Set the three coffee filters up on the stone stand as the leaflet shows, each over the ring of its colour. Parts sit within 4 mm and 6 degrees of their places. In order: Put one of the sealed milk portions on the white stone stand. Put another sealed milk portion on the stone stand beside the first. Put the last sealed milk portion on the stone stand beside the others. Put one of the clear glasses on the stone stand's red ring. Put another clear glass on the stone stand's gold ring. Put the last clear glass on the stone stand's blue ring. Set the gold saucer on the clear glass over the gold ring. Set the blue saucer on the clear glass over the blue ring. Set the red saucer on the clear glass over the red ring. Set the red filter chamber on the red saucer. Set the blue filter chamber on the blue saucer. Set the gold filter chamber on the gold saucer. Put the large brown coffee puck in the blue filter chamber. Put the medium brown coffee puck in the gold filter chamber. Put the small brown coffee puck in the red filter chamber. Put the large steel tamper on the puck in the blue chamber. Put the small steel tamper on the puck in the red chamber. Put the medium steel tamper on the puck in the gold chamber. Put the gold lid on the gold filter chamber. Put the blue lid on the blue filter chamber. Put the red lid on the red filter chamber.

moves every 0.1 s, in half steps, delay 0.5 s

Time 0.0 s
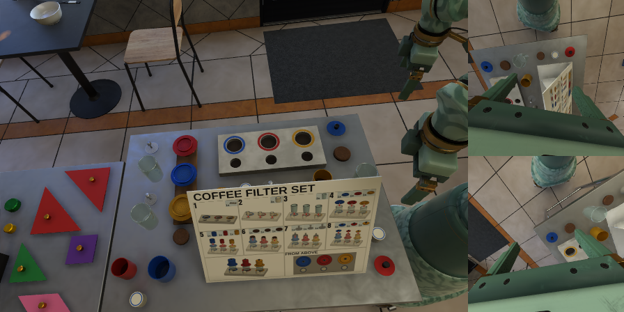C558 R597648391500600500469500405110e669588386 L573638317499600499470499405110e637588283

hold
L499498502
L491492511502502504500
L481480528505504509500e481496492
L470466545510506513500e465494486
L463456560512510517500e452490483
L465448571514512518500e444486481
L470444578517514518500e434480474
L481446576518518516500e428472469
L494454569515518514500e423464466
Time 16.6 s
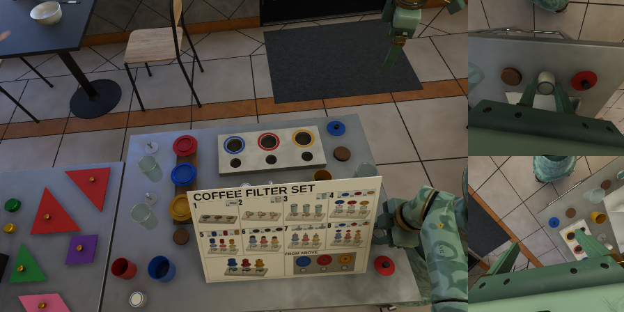C558 R585632403500600500470500405110e638591450 L576704307481598503487500401034e579633236

L513432545
L514424567
L511426580
L504428586
L497432589
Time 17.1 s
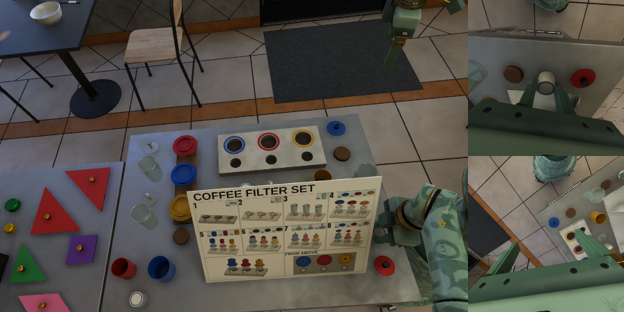C558 R585632403500600500470501405110e638591450 L576701307480598503487500401034e578631236

L480450594
L464474596500498500500
L444494591
L429506584e502522562
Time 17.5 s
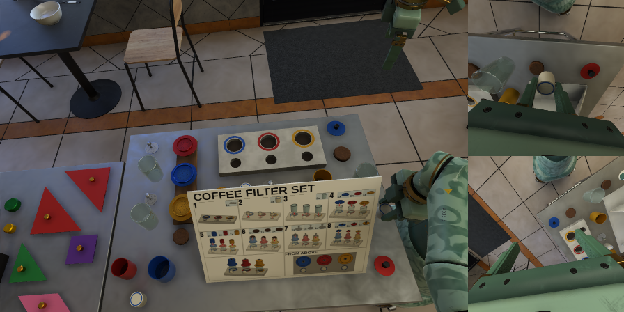C558 R585632403500600501469501405110e638591450 L579686320480598503487500401034e571623249

L423518570e506536551
L423526554
L440526535
L461520518
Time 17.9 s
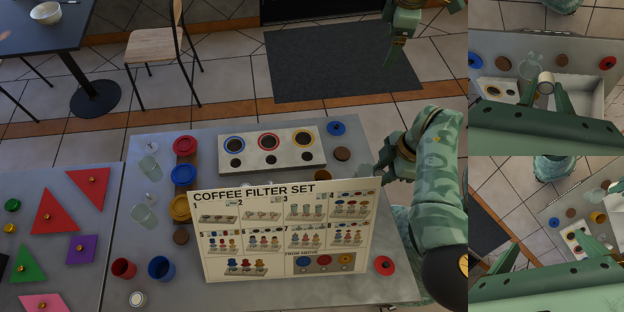C558 R585632403500600501470501405110e638591449 L575676339481598502488499401034e567615269

L479510507
L493504499502500501500
hold
L501500498
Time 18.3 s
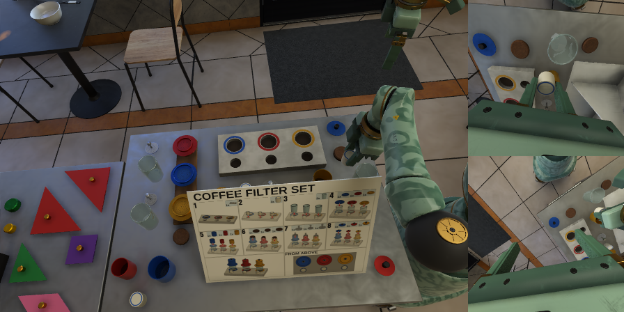C558 R585632403500600501470501405110e638591449 L559679355482598501488499401034e567620282

hold
B500499501
B500497504
B500494506
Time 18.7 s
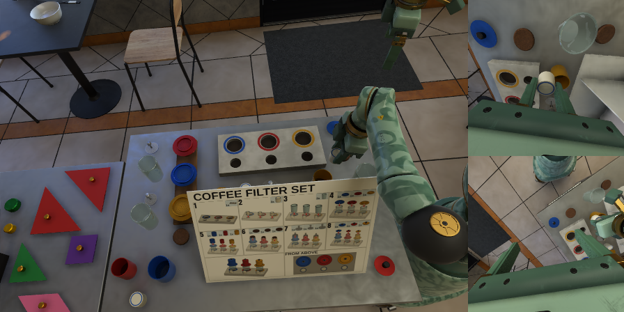C558 R585632403500600500470500405110e638591450 L554681357481598502488500401034e568623284

B500492509
B500489511
B500487514
B499485517
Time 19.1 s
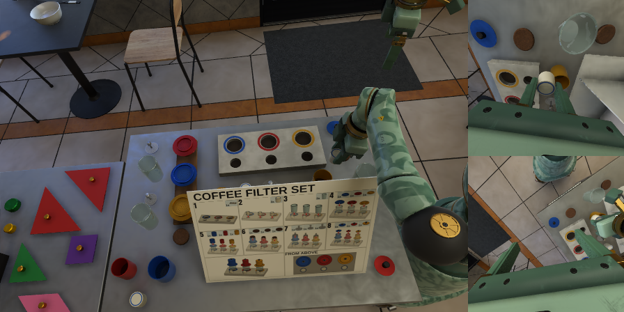C558 R585632403500600500470501405110e638591450 L554681357481598502489500401034e568623284

B499482519
B500480522
B500478524
B500475527
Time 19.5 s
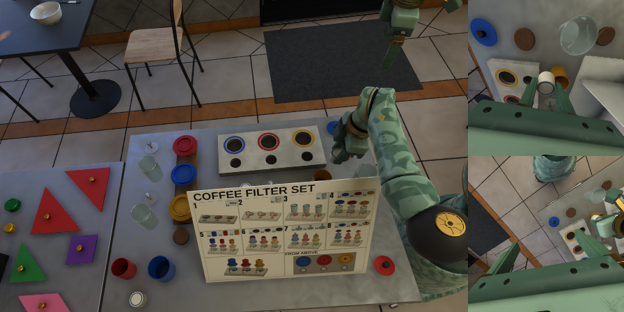C558 R584632404500600501472501404110e636591452 L554681357481598502491500400034e570623284

B500472529
B500471531
B500469534
B500466536
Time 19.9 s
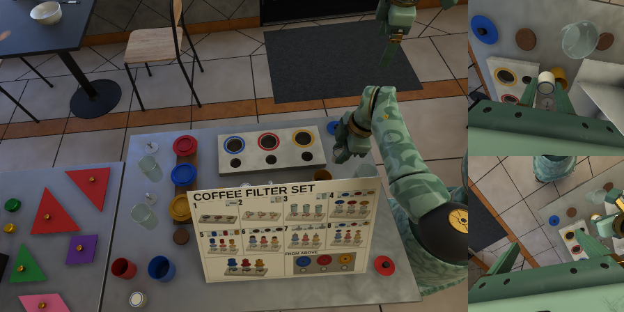C558 R582632405500600500478500402110e632591456 L555681357481598501497500400034e575623285

B500464538
R502500501 B500463541
B501461543
B501458545
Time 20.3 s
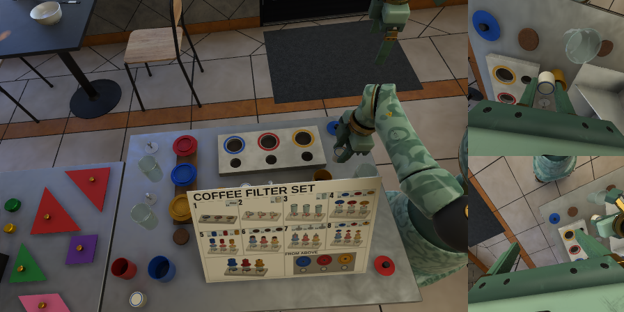C558 R579632408500600500487500401110e624591463 L556681358481598499506500400034e582623288

B500456546
B500455548
B501453550
B501452552
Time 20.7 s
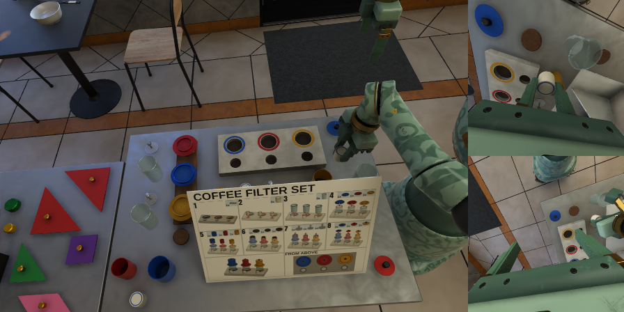C558 R574632411500600500498500400110e613591470 L558681358481598497518500402034e591623292

B501450554
B501448556
B501447557
B501446558
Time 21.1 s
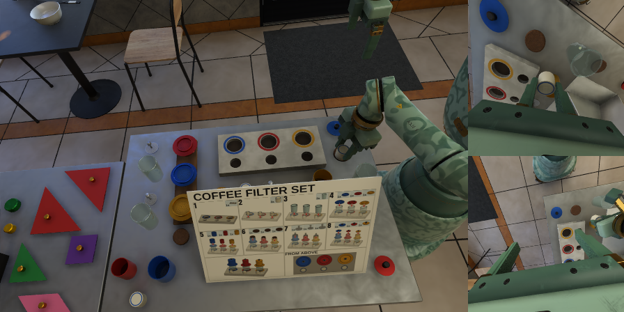C558 R569632414500600500512500401110e599591478 L559681360481598494531500405034e601623298

B502445560
B502443561
B501442562
B501441563
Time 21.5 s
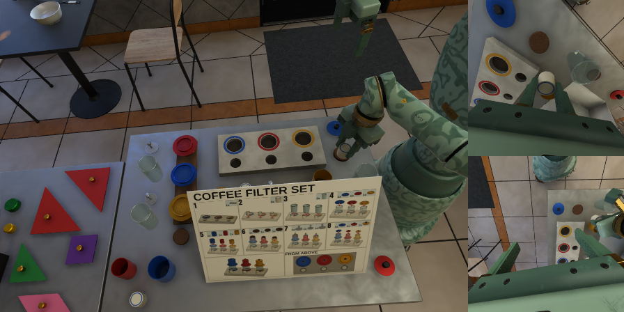C558 R561632416500600501528501404110e581591484 L561681361483598491546500411034e612623307

B502441564
B502440566
B502439566
B502438567
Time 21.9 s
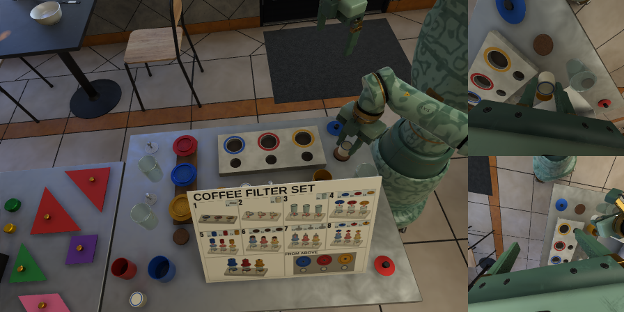C558 R553632417500600501545501410110e561591488 L562682363484598488561500421034e622623319

B502437567
B502437568
B502437568
B502437568
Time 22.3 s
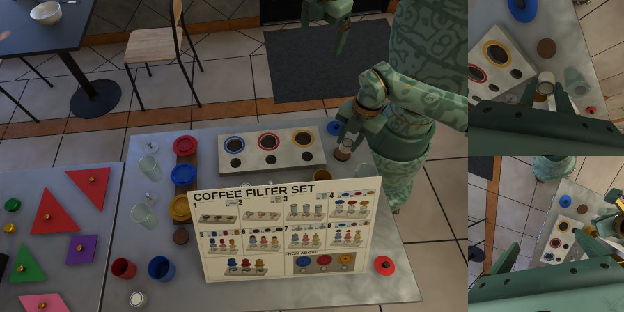C558 R544632417500600500561501421110e539591488 L563682365487598486575500434034e631623333

B502436569
B502436569
B502436569
B502436568
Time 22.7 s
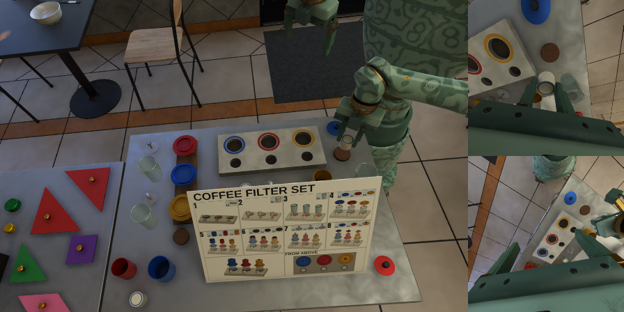C558 R535632415500600500575500434110e515591483 L564681368490598483587500450034e636623350

B502436568
B502437568
B502437568
B502438567
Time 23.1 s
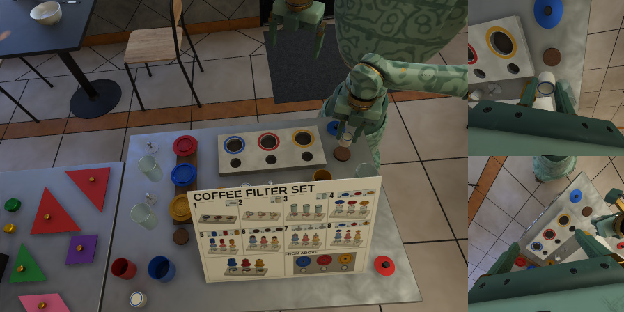C558 R526632411500600500587500451110e493591474 L564681371494598482595500468034e639623367

B502438567
B502439566
B502440565
B502441564
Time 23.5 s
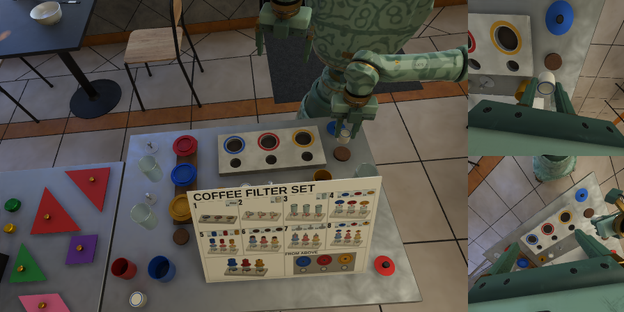C558 R518632405500600500595500469110e474591460 L564681373498598481599500488034e637623385

B501441563
B501442562
B502443561
B502445560
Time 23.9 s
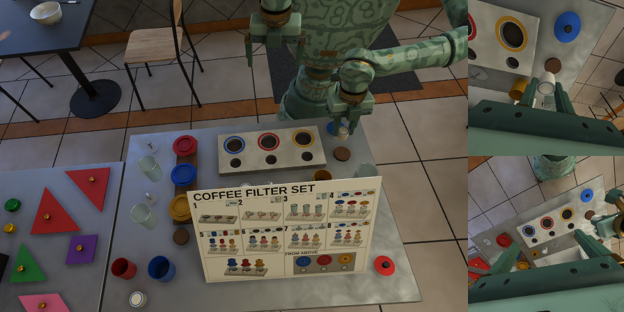C558 R513632399500600500599500486110e458591443 L563681375501598481600500505034e633623402

B501446558
B501447557
B501449555
B501450553
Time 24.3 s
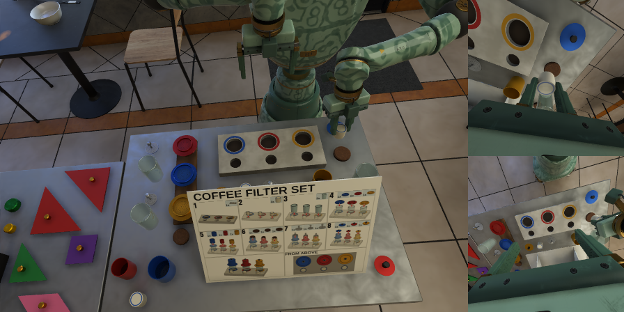C558 R508632390500600500600500507110e446591425 L561681378505598481597500526034e625623417

B501452552
B501453551
B501455548
B500457546
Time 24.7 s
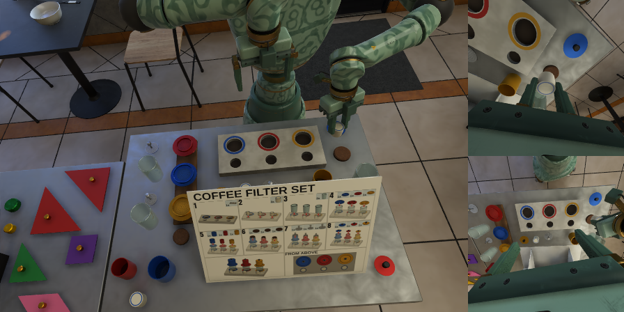C558 R505632383500600500597500524110e438591406 L560681380508598482591500542034e616623429

B500459544
B500461543
B501463541
B500464538
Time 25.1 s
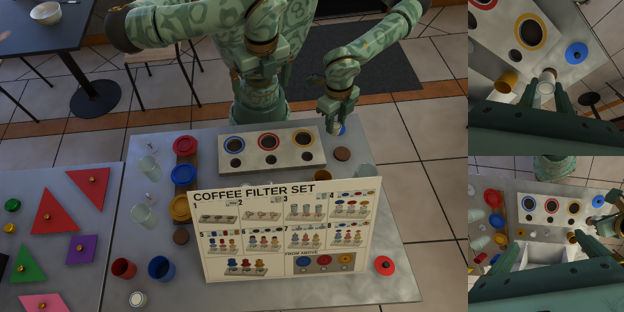C558 R504632375499600500592501538110e434591388 L558681381511598484583500555034e606623438

B500466535
B500469533
B500471531
B500473529
